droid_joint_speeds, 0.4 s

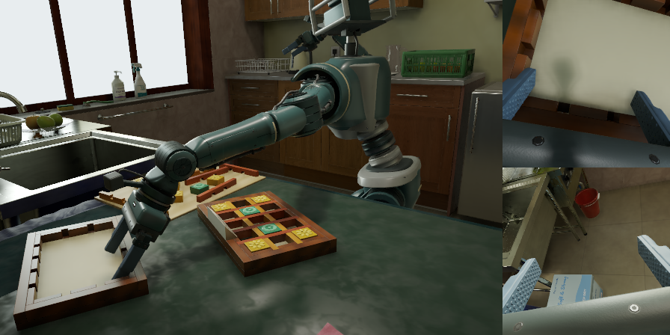R joints 91 83 -38 128 -91 83 43, 403 -320 350, 84 16 -51, 12 -99 -11, 110. L joints 88 109 -101 48 -75 44 -9, 157 901 31, 34 50 -80, 83 -56 0, 108. Torso joints 246. Base. Camera -390 1303 391, 51 -81 -30, -85 -52 -4

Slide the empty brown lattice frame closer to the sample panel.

[-0.01, 0.01, -0.01, -0.01, 0.00, -0.02, -0.01, 0.00, -0.15, 0.20, 0.17, 0.07, 0.05, 0.35, -0.20, 0.00, 0.000, 0.000, 0.000, 0.003]
